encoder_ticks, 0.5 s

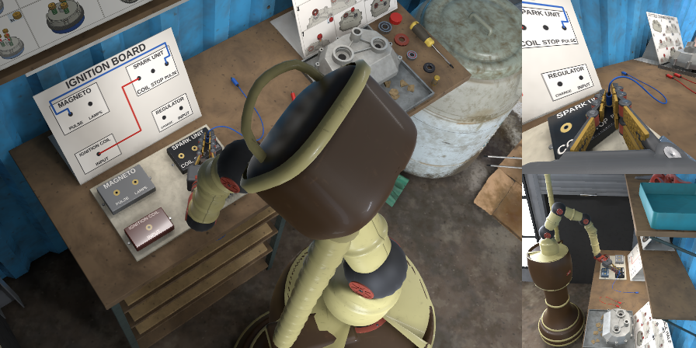R joints -42 34 74 63 -120 72 -10, 616 222 66, 94 -27 -22, -27 -96 2, 11. Torso joints 370. Base. Camera -270 424 1619, 42 -19 -89, -25 -96 8
1567,2430,2887,2764,688,2870,1936,11,370,0,0,2048

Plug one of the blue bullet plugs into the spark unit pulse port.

1566,2428,2888,2765,687,2870,1941,28,370,0,0,2048
